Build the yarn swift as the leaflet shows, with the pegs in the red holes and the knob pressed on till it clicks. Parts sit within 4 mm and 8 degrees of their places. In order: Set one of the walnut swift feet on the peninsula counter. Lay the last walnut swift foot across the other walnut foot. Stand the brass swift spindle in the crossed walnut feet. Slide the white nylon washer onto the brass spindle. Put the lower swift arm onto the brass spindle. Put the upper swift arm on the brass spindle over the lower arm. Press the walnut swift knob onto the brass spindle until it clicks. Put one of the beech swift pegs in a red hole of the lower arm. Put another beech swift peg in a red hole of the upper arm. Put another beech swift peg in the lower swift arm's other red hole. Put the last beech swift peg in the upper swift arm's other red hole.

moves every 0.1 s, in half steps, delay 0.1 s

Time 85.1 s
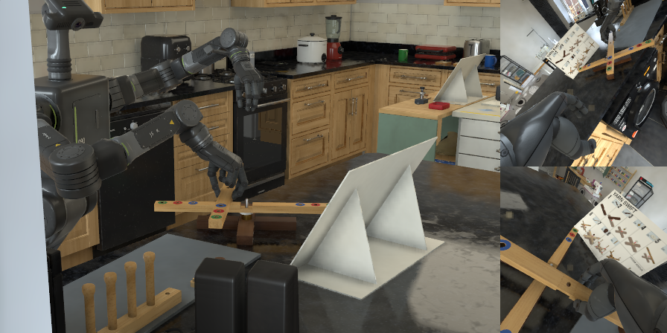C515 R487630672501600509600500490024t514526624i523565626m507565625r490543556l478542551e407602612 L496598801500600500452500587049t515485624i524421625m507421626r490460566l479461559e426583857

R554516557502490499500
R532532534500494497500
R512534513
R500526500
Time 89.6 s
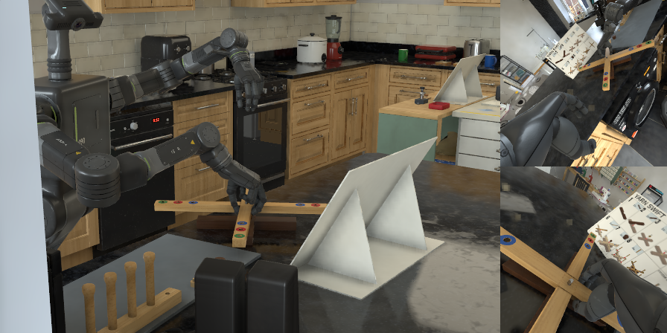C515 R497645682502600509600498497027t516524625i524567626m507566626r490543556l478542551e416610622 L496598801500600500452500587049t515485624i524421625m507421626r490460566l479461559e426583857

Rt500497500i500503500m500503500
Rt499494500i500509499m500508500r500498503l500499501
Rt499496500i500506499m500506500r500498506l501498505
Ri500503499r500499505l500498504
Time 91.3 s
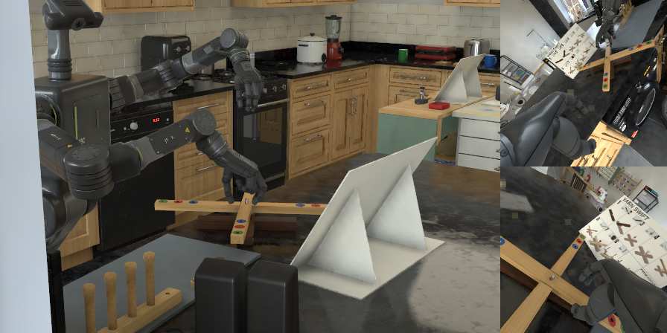C515 R495635671502600507600498496044t515517624i524576625m507576625r490541565l478539559e413604617 L496599801500600500452500587049t515485624i524421625m507421626r490460566l479461559e426583857

R473500384497504502500
R474498386497504502500
R474500386496504501500
R474500383496504501500
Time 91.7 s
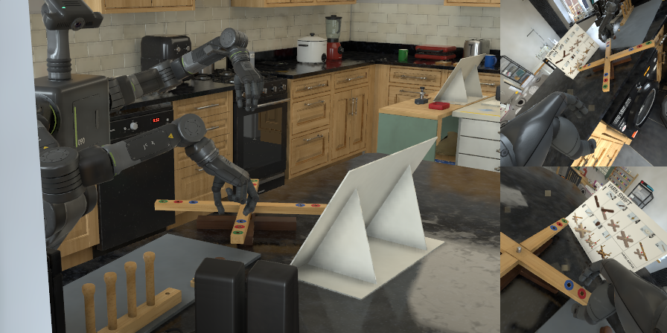C515 R489635648501600504600499494044t515517624i524576625m507576625r490541565l478539559e400603607 L496598801500600500452500587049t515485624i524421625m507421626r490460566l479461559e426583857

R474500383496504501500e440486469
R475500387496504501500
R478508398496504501500
R481518420
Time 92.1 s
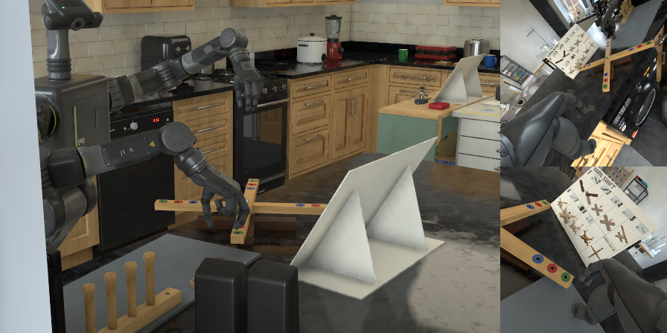C515 R484635625501600501600499491044t515517624i524576625m507576625r490541565l478539559e387600601 L496598801500600500452500587049t515485624i524421625m507421626r490460566l479461559e426583857

R489528451498502501500
R495528479
R498520497
hold
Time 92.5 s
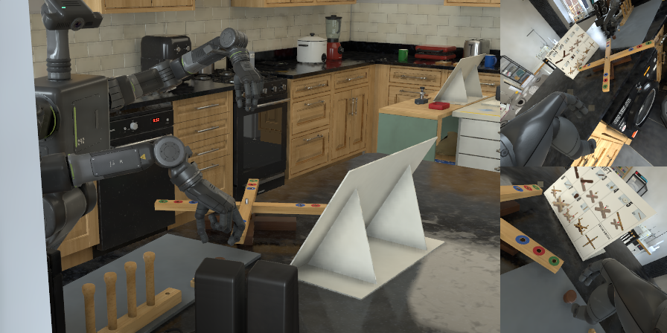C515 R482641616500600500599500490044t515517624i524576625m507576625r490541565l478539559e382602599 L496598801500600500452500587049t515485624i524421625m507421626r490460566l479461559e426583857

hold
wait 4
R500498500
R501498502
hold
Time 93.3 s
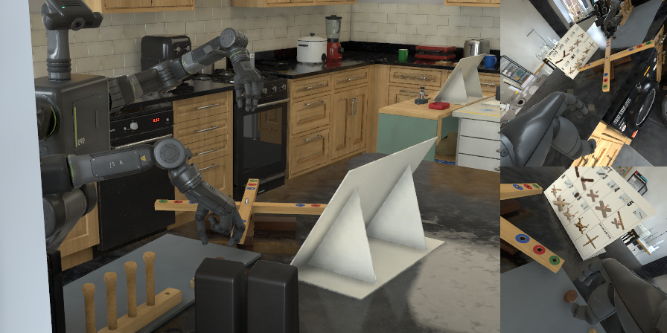C515 R482641616500600500599500490044t515517624i524576625m507576625r490541565l478539559e382602599 L496598801500600500452500587049t515485624i524421625m507421626r490460566l479461559e426583857

hold
hold
R499514498
R500530497
R502542499
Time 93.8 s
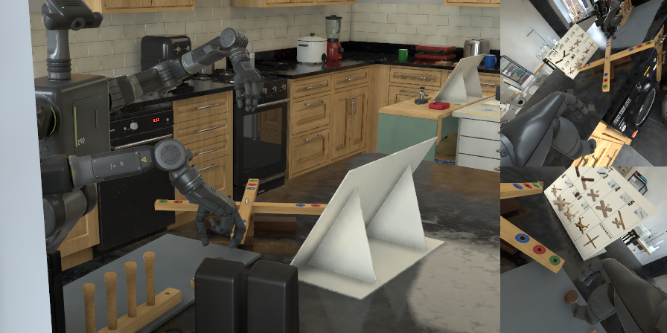C515 R483643616500600500599500490044t515517624i524576625m507576625r490541565l478539559e382602600 L496598801500600500452500587049t515485624i524421625m507421626r490460566l479461559e426583857

R500542500
R497536500
R497526500
R499514498
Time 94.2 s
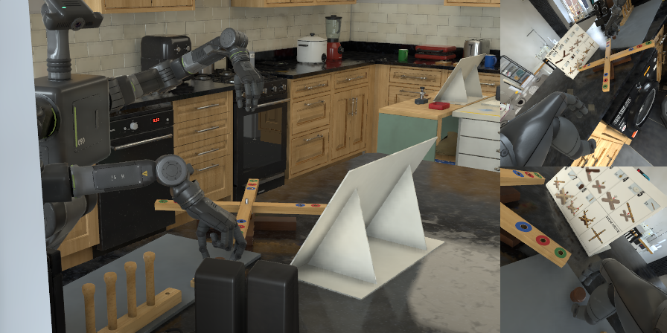C515 R483651616500600500599500490044t515517624i524576625m507576625r490541565l478539559e382605600 L496598801500600500452500587049t515485624i524421625m507421626r490460566l479461559e426583857

hold
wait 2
Rt500506500i500495500m500495500
Rt500512500i500489500m500489500
Rt500512500i500488500m500489500
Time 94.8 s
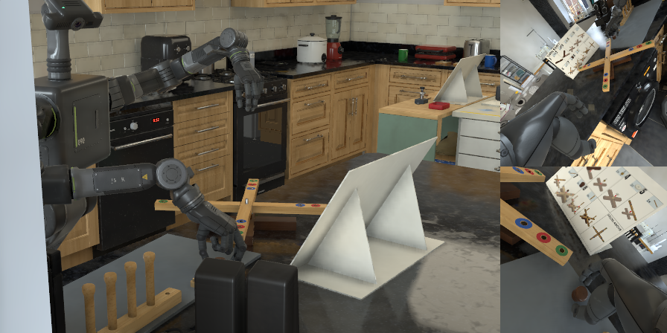C515 R483652616500600500599500490042t515518624i524575625m507575625r490541565l478539559e382606600 L496598801500600500452500587049t515485624i524421625m507421626r490460566l479461559e426583857

Rt500504499i500498500m499499500
Rt501513496i499495498m499495498r500500498l501500499
Rt502524492i498491497m499490496r500500497l501500497
Rt502528490i498486496m500485494
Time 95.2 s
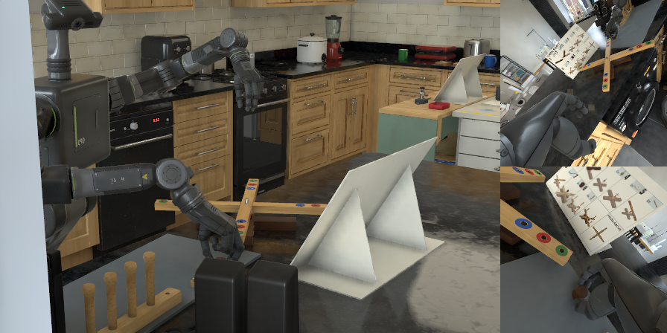C515 R483652616500600500599500490024t516528624i524567625m506568625r490541565l479539559e382606600 L496598801500600500452500587049t515485624i524421625m507421626r490460566l479461559e426583857

Rt502525490r500500497
R498486501t502526490i498485496m500484494r500500497l500500498
R498462501m499484494l501500498
R501434512r500500497l500501498e508472497
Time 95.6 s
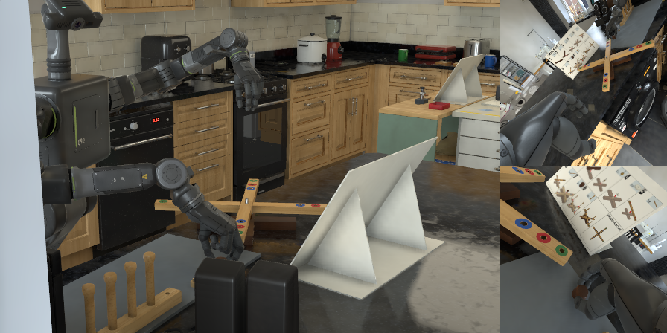C515 R483652616500600500599500490020t516531623i524565625m507567625r490541561l479539556e382606600 L496598801500600500452500587049t515485624i524421625m507421626r490460566l479461559e426583857

R503414528t502525490i498487495m499486494l500501498
R508414551t501523491i499489496m500487495r500501497l500500498
R512430575t501522492m500488495l500501498
R515452593t501521493i499490497l500501498
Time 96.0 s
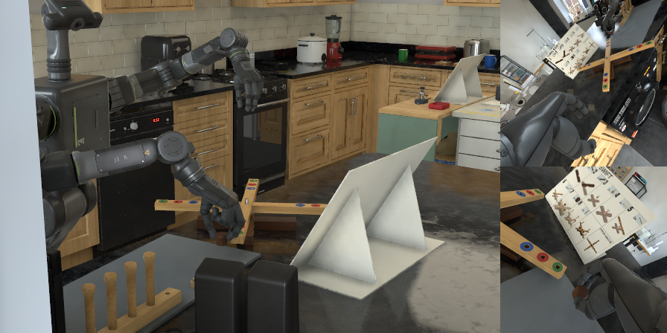C515 R484637621500600500599500489020t516530624i524564625m506566625r490541558l479540553e385600600 L496598801500600500452500587049t515485624i524421625m507421626r490460566l479461559e426583857

R518472603499500498500i498491497r500501499
R519484608t501520493m499489496l500501499
R517490609r499501499
R516488607e561494537
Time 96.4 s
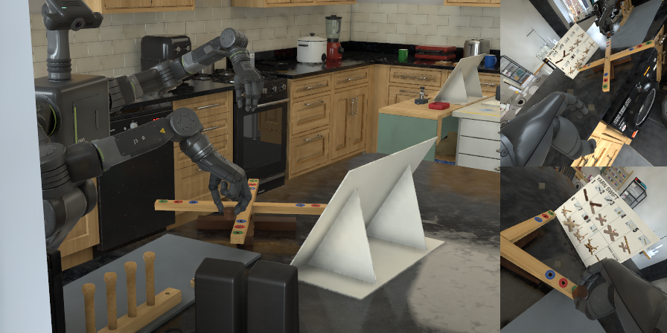C515 R488630642501600500599499489021t516530624i524564625m506566625r490542557l478541551e397600605 L496598801500600500452500587049t515485624i524421625m507421626r490460566l479461559e426583857

R516488607e563492543
R516488607e565492549
R516490607t500521492m500488495r500501500e564498555
R516490604500500497500e562496559
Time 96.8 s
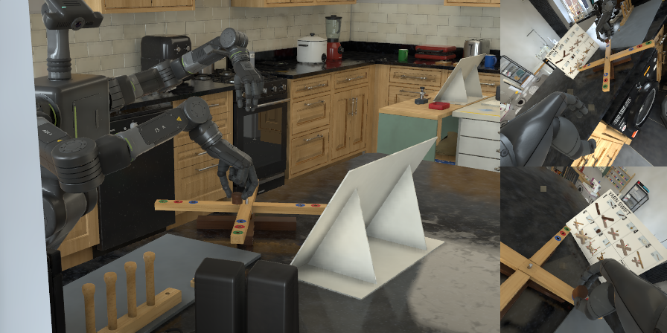C515 R492628664501600500599499489021t516530624i524565625m506566625r490542556l478542551e410599614 L496598801500600500452500588049t515485624i524421625m507421626r490460566l479461559e426583857

R518488606e563492566
R515498595
R510518575t501523492i499490497m500487495
R504532546
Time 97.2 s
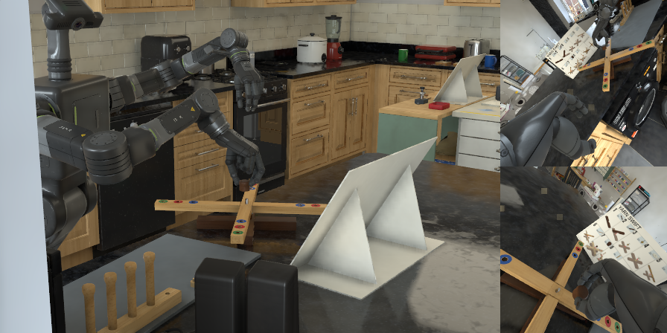C515 R496626685502600500599498489020t515530623i524564625m506566625r490543556l478542551e423598626 L496599801500600500452500587049t515485624i524421625m507421626r490460566l479461559e426583857

R501534519i498489497
R498524501i498490497
R498512497t501522492
hold
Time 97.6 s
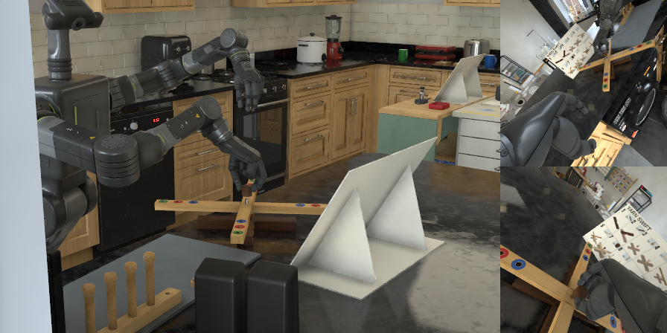C515 R497633691502600500599498489020t515530624i524564625m506566625r490543556l478542551e425601631 L496598801500600500452500587049t515485624i524421625m507421626r490460566l479461559e426583857

hold
Rt501521493m500488495
hold
hold
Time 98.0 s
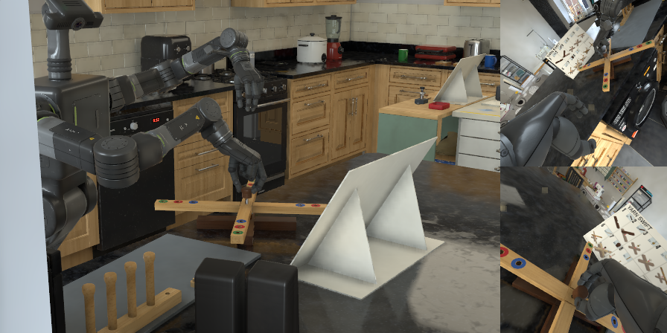C515 R497634691502600500599498489020t515530624i524564625m506566625r490543556l478542551e425601631 L496598801500600500452500587049t515485624i524421625m507421626r490460566l479461559e426583857

hold
Ri499491497
Rt501521493
R495498496
hold
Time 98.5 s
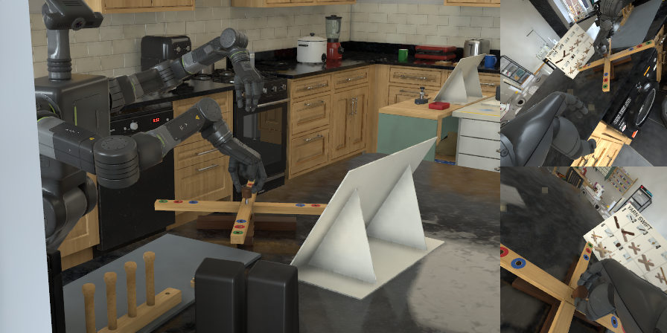C515 R497634691502600500599498489020t515530624i524564625m506566625r490543556l478542551e425601631 L496598801500600500452500587049t515485624i524421625m507421626r490460566l479461559e426583857

hold
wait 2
R497498502496500501500
R495500504491500501500
R495504504
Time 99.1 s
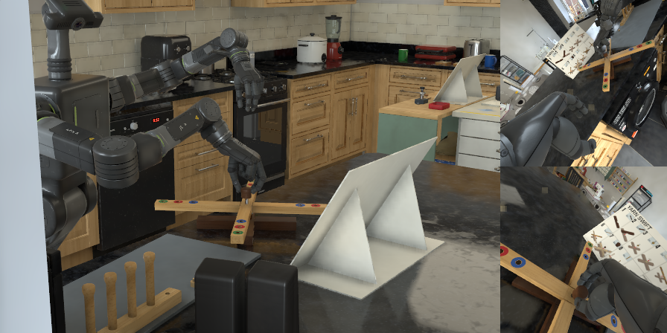C515 R497634691502600499599498489020t515530624i524564625m506566625r490543556l478542551e425601631 L496598801500600500452500587049t515485624i524421625m507421626r490460566l479461559e426583857

R497506502
R497508500
R498510497
R498512497
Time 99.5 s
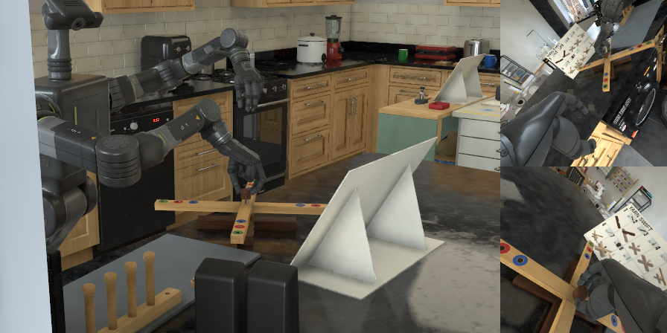C515 R497635692502600496599498490020t515529624i524564625m506566625r490543556l478542551e426601632 L496598801500600500452500587049t515485624i524421625m507421626r490460566l479461559e426583857

R498516497
R499520498t502523492
R498524497500500503500
R498528497t503525491i498491497
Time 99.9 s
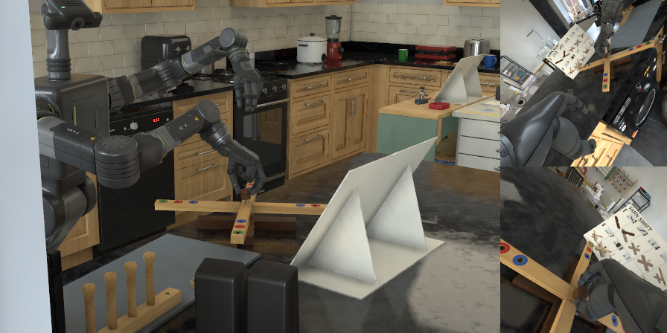C515 R497635692503600496599497489020t514529624i524563624m506566624r490543556l478542551e426602632 L495598801500600500452500588049t515485624i524421625m507421626r490460566l479461559e426583857

R500500497500500500500t503527490i498490497
R500498497500500503500
Rm499488496
hold
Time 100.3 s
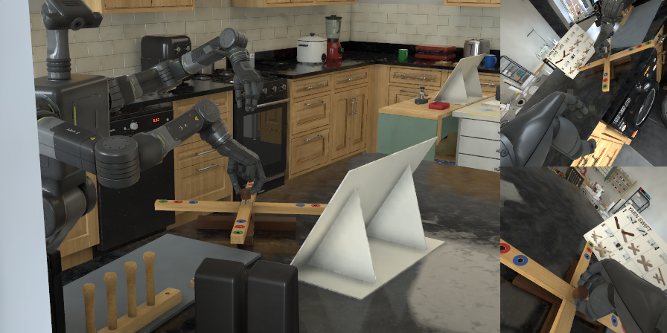C515 R497635692502600496599497490020t515530624i524563624m506566624r490543556l478542551e426602632 L496599801500600500452500587049t515485624i524421625m507421626r490460566l479461559e426583857

R496496498
hold
R496494498t503525491
R496490498
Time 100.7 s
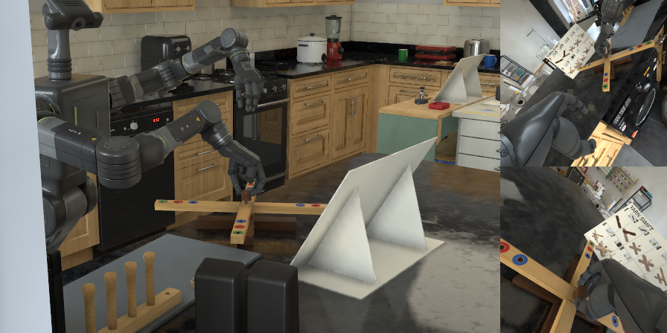C515 R497636692502600496599498490020t515530624i524564625m505567624r490543556l478542551e426602632 L496598801500600500452500587049t515485624i524421625m507421626r490460566l479461559e426583857

R496484498t502523491
R496482498
R496484498
R497490500t502522492
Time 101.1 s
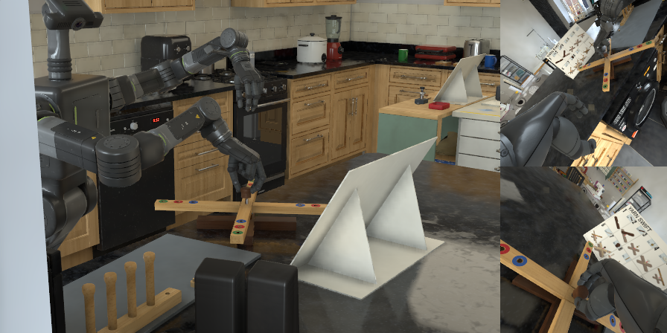C515 R497633691502600496599498489020t515530624i524564625m505566624r490543556l478542551e426601632 L496598801500600500452500587049t515485624i524421625m507421626r490460566l479461559e426583857

hold
hold
hold
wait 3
R498498497501500502500
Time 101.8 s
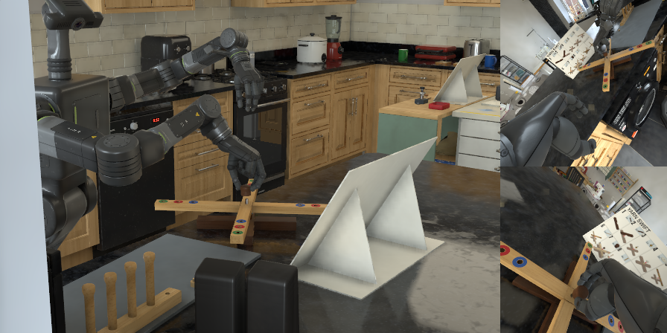C515 R497632692502600496599498490020t515530624i524564625m505566624r490543556l478542551e426600632 L496598801500600500452500587049t515485624i524421625m507421626r490460566l479461559e426583857

hold
R499500498504500502500t501522493i498490497m501487495
R499506498
R499508498
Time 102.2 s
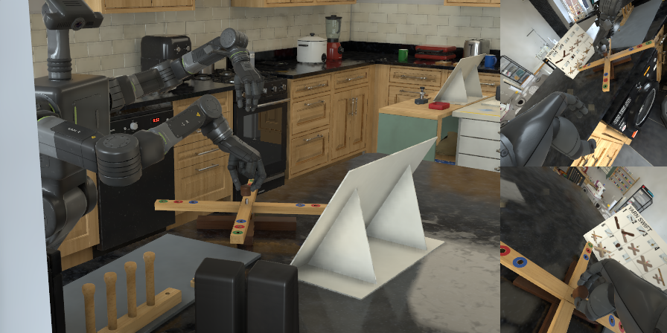C515 R497633692500600497599499490020t515530624i524564625m506566624r490543556l478542551e426601632 L496598801500600500452500587049t515485624i524421625m507421626r490460566l479461559e426583857

R499510498
R497510500
R496510498t501521493m499488496
R496508498i499491497
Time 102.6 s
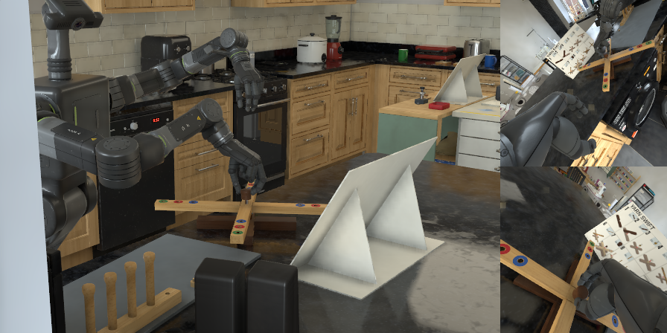C515 R497635692500600498599500490021t514529624i524564625m507566624r490543556l478542551e426602632 L496598801500600500452500587049t515485624i524421625m507421626r490460566l479461559e426583857

R496510498t501520493
R497510500m500488495
R497510500
R497510500
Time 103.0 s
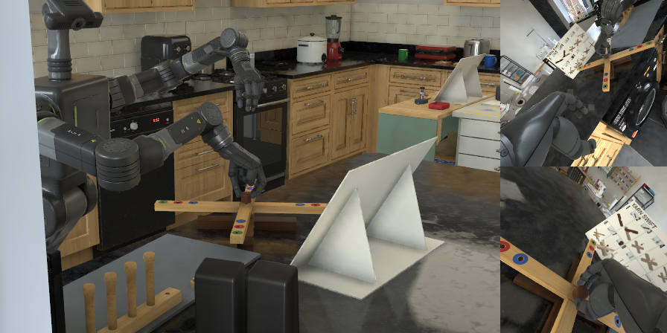C515 R497637691500600497599499490020t514530624i524563625m506566625r490543556l478542551e426603632 L496599801500600500452500587049t515485624i524421625m507421626r490460566l479461559e426583857

R496510498
R496514498
Rt502522493i498491497m500487495
Rt503523492i498490497
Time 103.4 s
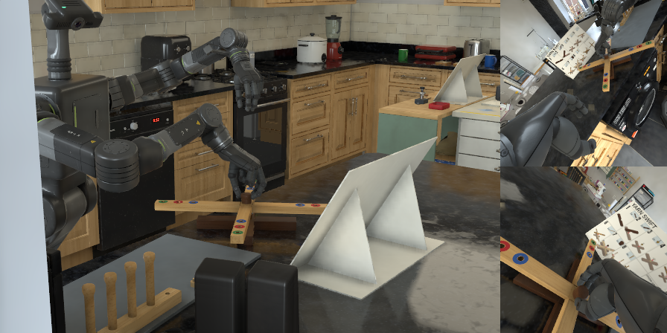C515 R497638692501600498599499490021t514529624i524563624m506566624r490543556l478542551e425604632 L496598801500600500452500587049t515485624i524421625m507421626r490460566l479461559e426583857

Rt503524491m500486494
Rm499486494
R499498498500500500500i498489496
hold
hold
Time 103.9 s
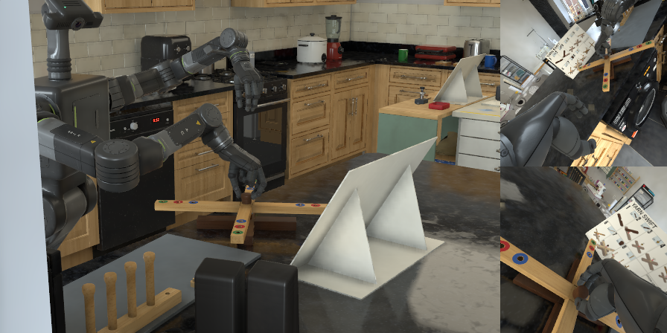C515 R497638692501600498599499490020t514530624i524563624m506566624r490543556l478542551e425604632 L496599801500600500452500587049t515485624i524421625m507421626r490460566l479461559e426583857

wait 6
Rt502516495i498493498m500490496
R496506498t500504499i500498499m500498499
R494510499t500499500i500501500m500501500
R493510497t500499500i500501500m500501500
R496510498500500503500t500498500i500502500m500502500
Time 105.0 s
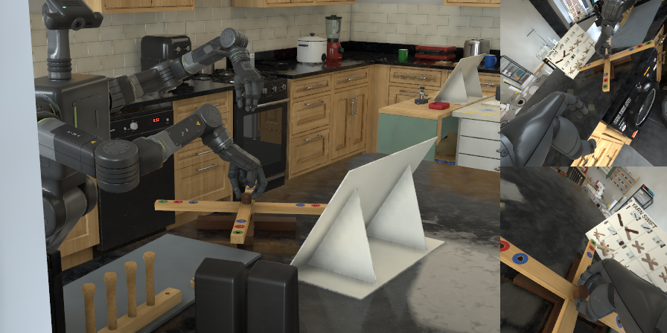C515 R497638692501600498599498490023t514528624i524564624m506568624r490543556l478542551e425604632 L496598801500600500452500587049t515485624i524421625m507421626r490460566l479461559e426583857

Rt500498500i500502500m500501500
R497498500500500500500t500493500i500507500m500506500r500499502l500499501
Rt501493501i500506501r500500504l501498505
Ri500505501m500503501r500498506l500499503
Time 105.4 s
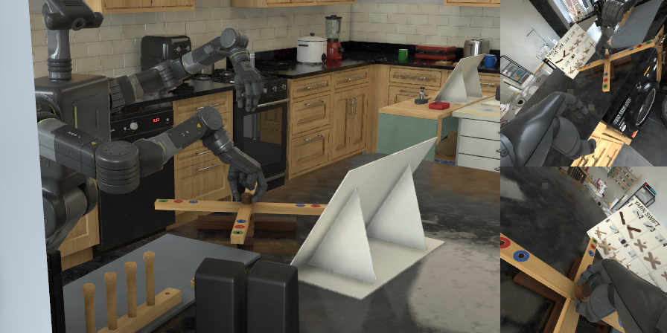C515 R497640692500600498599500490029t514525624i524568624m506571624r490543557l478542551e425605632 L496599801500600500452500587049t515485624i524421625m507421626r490460566l479461559e426583857

Rr500499503l501499505
Ri500501500m501499501r500500502l501499504
Rr500500502
Rl500499502
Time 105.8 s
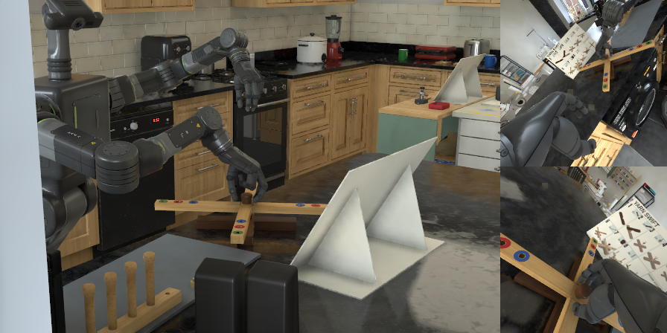C515 R497640692500600498599500490039t515520625i524573625m506574625r490541562l479540557e425605632 L496598801500600500452500587049t515485624i524421625m507421626r490460566l479461559e426583857

Rr500500502l500500502
Rr500500502
R499496498
R498480497i500501500r500499501
R498456497r500499501
R490442475
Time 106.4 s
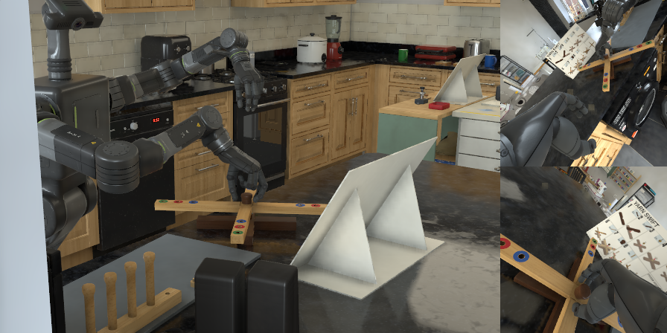C515 R497639691500600497599500490039t515520625i524573625m507573626r490541565l478539560e425604632 L496599801500600500452500587049t515485624i524421625m507421626r490460566l479461559e426583857

R480442445
R471456415
R464472400e444486430
R462484394
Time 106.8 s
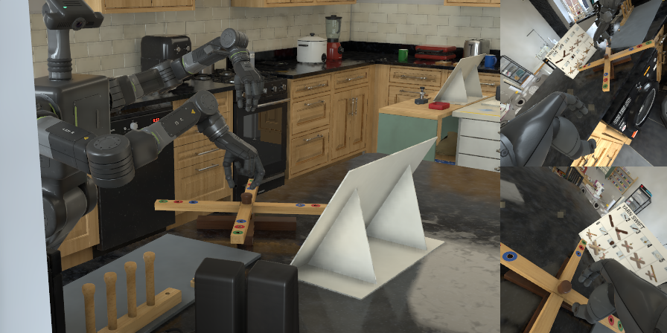C515 R494628682501600497599499490039t515520625i524574625m507573626r490540566l479539560e421600625 L496599801500600500452500587049t515485624i524421625m507421626r490460566l479461559e426583857

R464486393
R465486394
R465486397
R464486395
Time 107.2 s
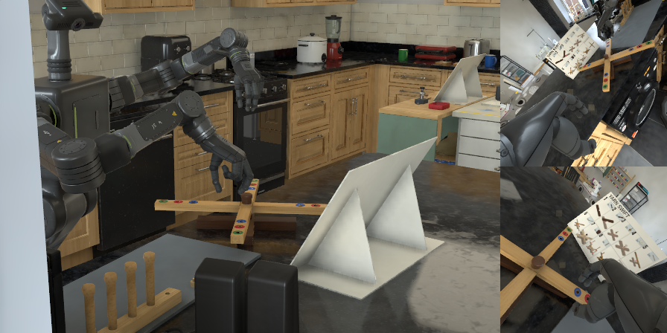C515 R487625661501600498599499490039t515520625i524574625m507573626r490540566l479539560e407599611 L496598801500600500452500588049t515485624i524421625m507421626r490460566l479461559e426584857

R465486394503500500500e419490453
R464486393
R465486394
R465488394
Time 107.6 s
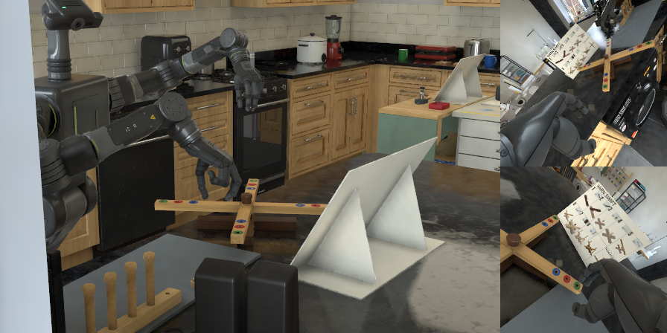C515 R480622640501600499599499490039t515520625i524574625m507573626r490540566l479539560e391597602 L496598801500600500452500587049t515485624i524421625m507421626r490460566l479461559e426583857

R465488394
R465486394
R464486395
R465486394
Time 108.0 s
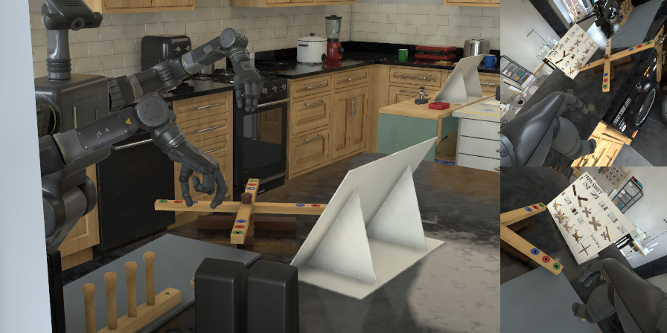C515 R472620618500600499599499490039t515520625i524574625m507573626r490540566l479539560e377596597 L496598801500600500452500587049t515485624i524421625m507421626r490460566l479461559e426583857

R465488394
R465486394
R466486396e469486495
R466486396e470486497
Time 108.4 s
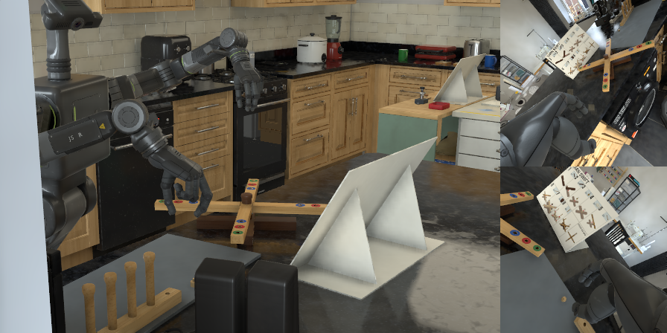C515 R465618597500600499599500490039t515520625i524574625m507573626r490540566l479539560e367594595 L496598801500600500452500587049t515485624i524421625m507421626r490460566l479461559e426583857

R466486396
R465486394501500502500
R466488399
R470498411500500500500
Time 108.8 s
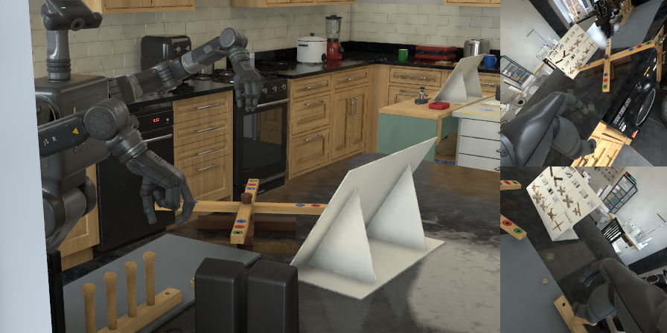C515 R458615575500600500599500490039t515520625i524574625m507573626r490540566l479539560e363592595 L495598801500600500452500587049t515485624i524421625m507421626r490460566l479461559e426584857

R475508424
R485520452
R492526479
R496520495
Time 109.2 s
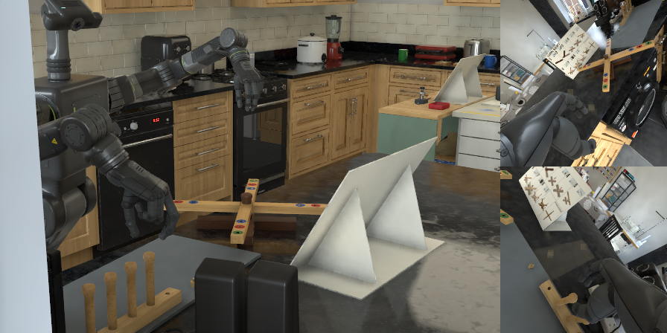C515 R453617560500600500600500490039t515520625i524574625m507573626r490540566l479539560e364592595 L495598800500600500452500587049t515485624i524421625m507421626r490460566l479461559e426584857

hold
hold
hold
R501498502
hold
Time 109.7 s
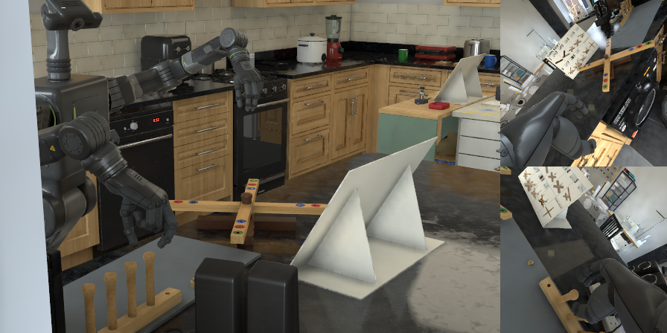C515 R453619559500600500599500490039t515520625i524574625m507573626r490540566l479539560e364593595 L495598801500600500452500587049t515485624i524421625m507421626r490460566l479461559e426584857

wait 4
R501498502
R502500503
hold
hold
hold
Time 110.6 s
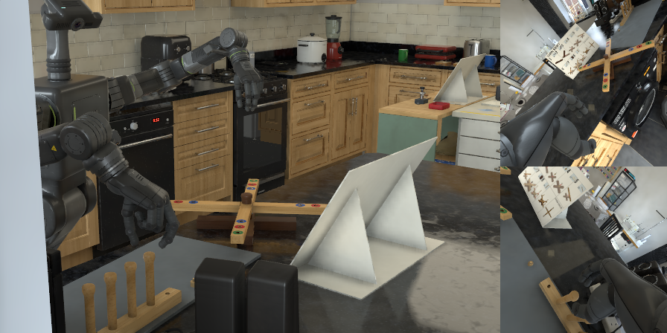C515 R453620560500600500599500490039t515520625i524574625m507573626r490540566l479539560e364593595 L495598800500600500452500587049t515485624i524421625m507421626r490460566l479461559e426584857

R498514501t500505500i500496500m500496500
R498534504t501505499i499498500m500497499
R500546503t501515497i499494499m499493498r500500498l500500498
R500546503t500501500i499500500m500499500r500500501l501500500
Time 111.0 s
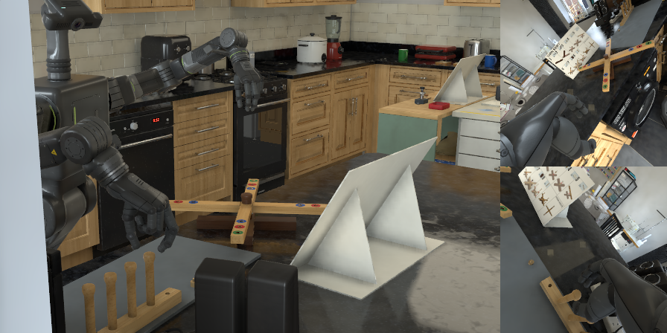C515 R453623560500600500599500490033t515523625i524572625m507571625r490540566l479539560e363594595 L496598801500600500452500587049t515485624i524421625m507421626r490460566l479461559e426584857

R500540500t500508498i500496499m500496499r500500499l500500499
R498532501t500494501i500500501m500502501r500500501l500500501
R498518501t500496501
Rm500502501
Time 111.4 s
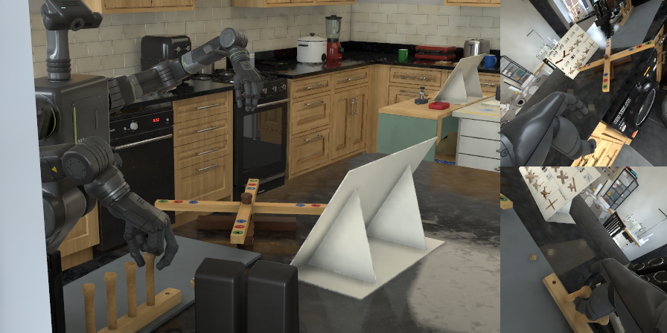C515 R453632560500600500599500490023t515530623i523569625m506567624r490540565l478539559e361596595 L495598800500600500452500587049t515485624i524421625m507421626r490460566l479461559e426584857

R500498500
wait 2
Rt500506500i500493500m500494500
Rt500512500i500488500m500489500
Rt500504499i500498499m500498499
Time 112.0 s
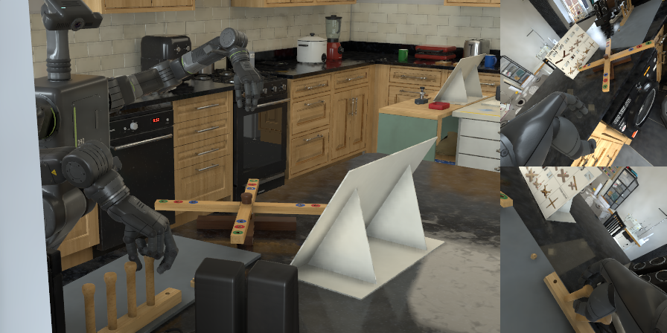C515 R453633560500600500599500490028t515526625i523568626m506568625r490540566l478539560e361596595 L495598800500600500452500587049t515485624i524421625m507421626r490460566l479461559e426584857

Rt501509498i500496499m500496499r500500498l501500498
Rt500503500i500496500m500496500r500500501l501500500
Rt500502501i500496501m500496501r500500501
Rt500497501i501500500m499500500
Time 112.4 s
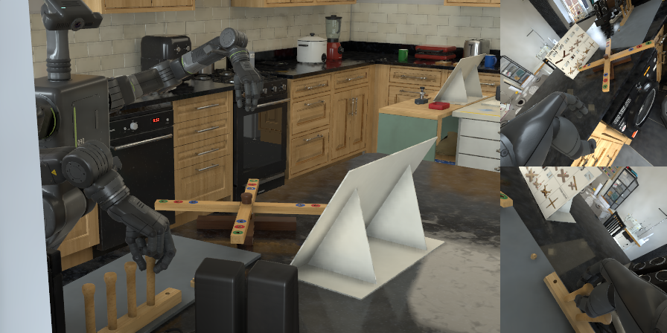C515 R453632560500600500599500490011t516535624i524561625m506562625r490540565l479539559e361596595 L495598800500600500452500587049t515485624i524421625m507421626r490460566l479461559e426584857

Rt500505498i500499499m500499499r500500499l500500499
Rt501511496i499497498m500497498r500500497l500500497
Rt501515495i499492498m500492497
R500484500i499493498m500491497r500500497l501500497
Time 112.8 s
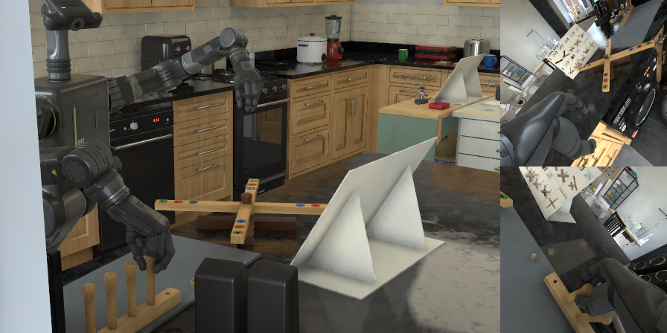C515 R453632560500600500599500490009t516536624i524559625m506561625r490540565l479539559e361596595 L495598800500600500452500587049t515485624i524421625m507421626r490460566l479461559e426584857

R498458501t500507498i499496499m500493498r500500497
R508432511l501501498
R522418531r500500497l500500498e527480500
R542426554l500500498e534482503
